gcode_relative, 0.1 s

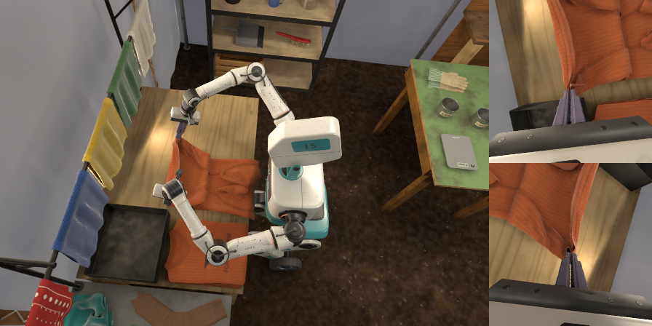R 583 -243 924, 31 19 -93, 94 10 34, 4. L 592 86 923, 26 -20 -94, -95 9 -29, 4. Base. Camera 302 593 2304, -3 -46 -89, -100 -4 6

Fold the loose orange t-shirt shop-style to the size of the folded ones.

T1 G91 G1 X4.8 Y-2.3 Z-6.3 A1.2 B0.6 C-2.2 S3.4
T2 G91 G1 X4.5 Y-0.7 Z-6.0 A-0.9 B0.5 C2.1 S0.0
